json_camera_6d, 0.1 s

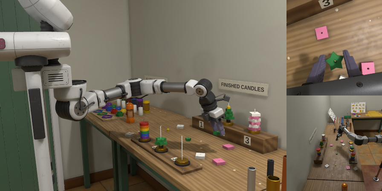R 345 163 1226, 39 88 29, 36 14 -92, 39. Base. Camera 483, -3 -99 -17
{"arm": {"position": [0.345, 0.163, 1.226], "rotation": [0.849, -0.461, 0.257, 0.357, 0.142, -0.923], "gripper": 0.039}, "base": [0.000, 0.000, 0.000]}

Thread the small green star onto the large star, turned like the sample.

{"arm": {"position": [0.288, 0.143, 1.231], "rotation": [0.800, -0.468, 0.376, 0.483, 0.130, -0.866], "gripper": 0.032}, "base": [0.000, 0.000, 0.000]}
